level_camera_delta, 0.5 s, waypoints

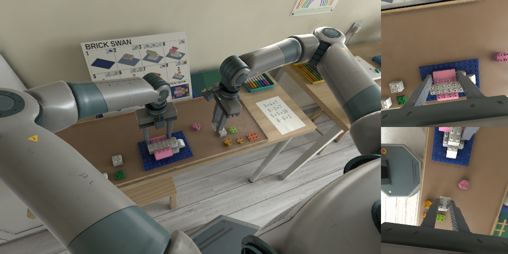R 160 622 487, 0 100 0, -37 0 93, 30. L -70 657 429, 0 100 0, 93 0 37, 73. Camera 713, 7 80 60, 100 -8 0

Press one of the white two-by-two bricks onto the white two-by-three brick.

R472500490500500500489 L496468496500496499499
